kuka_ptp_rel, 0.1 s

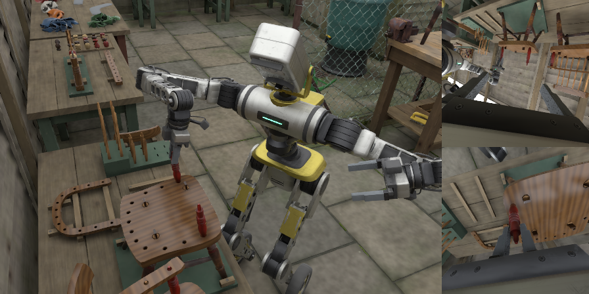R joints 106 55 -86 123 98 -101 100, 373 -211 370, 15 -8 -99, 52 85 1, 22. L joints 130 123 -94 122 147 -84 -48, 253 328 474, 38 -86 -34, 91 41 0, 110. Torso joints 316. Base. Camera 1049 451 1089, -67 -47 -58, -59 81 3

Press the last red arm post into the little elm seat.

R: PTP_REL {A1 -0.23, A2 0.11, A3 -0.12, A4 0.20, A5 -0.27, A6 0.20, A7 0.06}
R: GRIP(0.0)
